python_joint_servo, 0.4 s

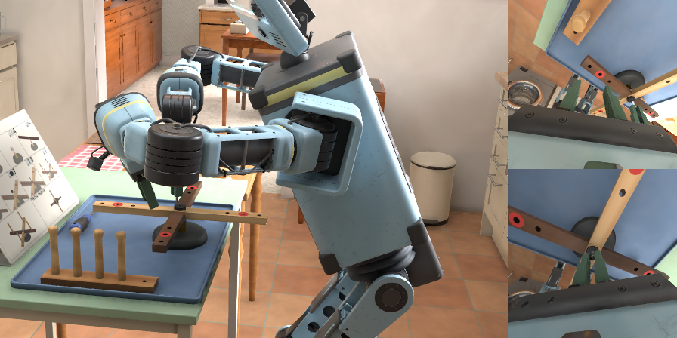R joints 124 13 -99 111 -85 80 -120, 383 8 137, 0 0 -100, 60 -80 0, 10. L joints 125 51 -96 113 115 -89 -91, 403 206 188, -29 -16 -94, 47 -88 0, 42. Torso joints 418. Base. Camera 46 1662 759, 8 -95 -32, -99 -10 4
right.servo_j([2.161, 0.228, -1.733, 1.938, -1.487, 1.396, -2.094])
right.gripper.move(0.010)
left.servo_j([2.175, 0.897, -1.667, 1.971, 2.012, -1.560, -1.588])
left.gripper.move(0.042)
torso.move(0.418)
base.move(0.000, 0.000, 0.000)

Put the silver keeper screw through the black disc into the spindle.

right.servo_j([2.160, 0.229, -1.735, 1.940, -1.492, 1.393, -2.092])
right.gripper.move(0.000)
left.servo_j([2.179, 0.895, -1.667, 1.958, 2.020, -1.587, -1.662])
torso.move(0.417)
